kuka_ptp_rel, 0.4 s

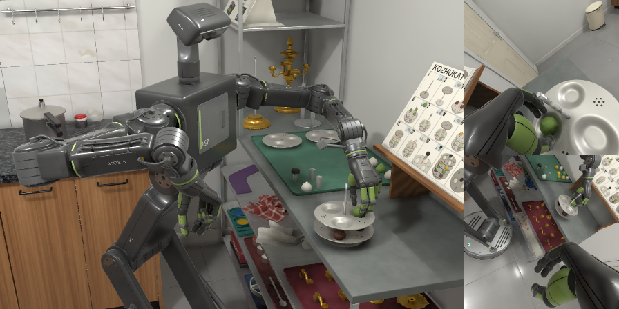R joints 74 100 -61 122 118 -85 -50, 279 -378 223, -7 -22 -97, 26 94 -23, 18, tips 15 31 124, 23 63 126, 6 63 125, -10 40 66, -21 39 60. L joints 73 52 -82 107 69 -51 16, 500 147 99, 2 -2 -100, -74 67 -2, 39, tips 15 -20 124, 24 -74 125, 7 -74 125, -10 -40 65, -21 -39 57. Torso joints 457. Base. Camera 864 -1191 800, -47 80 -37, 86 50 -1

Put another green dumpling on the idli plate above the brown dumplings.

R: PTP_REL {A1 0.03, A2 0.09, A3 0.02, A4 0.12, A5 0.03, A6 0.02, A7 0.03}
R: GRIP(17.5)
L: PTP_REL {A1 2.90, A2 7.44, A3 2.77, A4 7.11, A5 4.01, A6 -4.35, A7 0.45}
L: GRIP(48.2)
L: SET_thumb({thumb_x -0.1, thumb_y 4.5, thumb_z 0.0})
L: SET_index({index_x 0.0, index_y -4.8, index_z 0.0})
L: SET_middle({middle_x 0.1, middle_y -5.4, middle_z 0.0})
L: SET_little({little_x -0.5, little_y 0.1, little_z 1.4})
